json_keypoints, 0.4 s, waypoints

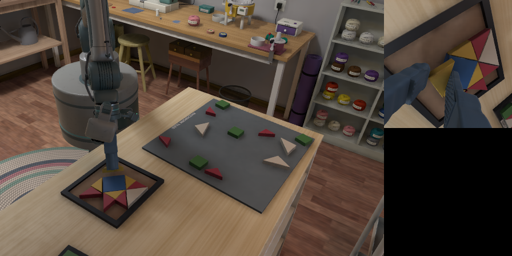R 395 -396 55, 25 -29 -92, 60 -71 38, 27. Base. Camera 874 -935 676, -34 75 -57, 89 45 6
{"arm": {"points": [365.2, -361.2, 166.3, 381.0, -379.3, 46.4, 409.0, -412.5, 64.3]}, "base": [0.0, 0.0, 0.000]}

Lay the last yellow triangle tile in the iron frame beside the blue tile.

{"arm": {"points": [366.2, -362.2, 144.9, 383.1, -381.6, 25.8, 408.9, -412.1, 42.2]}}
